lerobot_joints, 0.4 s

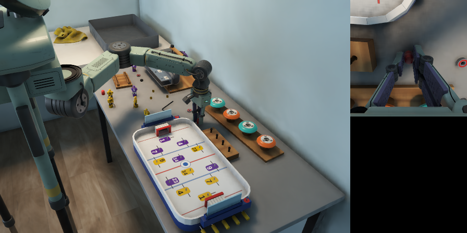R joints -48 93 93 97 -93 -87 -53, 756 -2 792, 0 0 -100, -7 100 0, 16. Torso joints 620. Base. Camera 178 -955 1608, 35 73 -59, 90 -43 0
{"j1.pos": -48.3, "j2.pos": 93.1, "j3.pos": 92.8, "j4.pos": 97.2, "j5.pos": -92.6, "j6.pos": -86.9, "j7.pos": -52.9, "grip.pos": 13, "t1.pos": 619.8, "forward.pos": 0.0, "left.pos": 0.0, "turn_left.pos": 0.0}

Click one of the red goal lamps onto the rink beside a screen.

{"j1.pos": -43.3, "j2.pos": 98.1, "j3.pos": 87.8, "j4.pos": 98.2, "j5.pos": -98.2, "j6.pos": -90.9, "j7.pos": -58.7, "grip.pos": 0, "t1.pos": 620.0, "forward.pos": 0.1, "left.pos": -0.1, "turn_left.pos": 0.0}
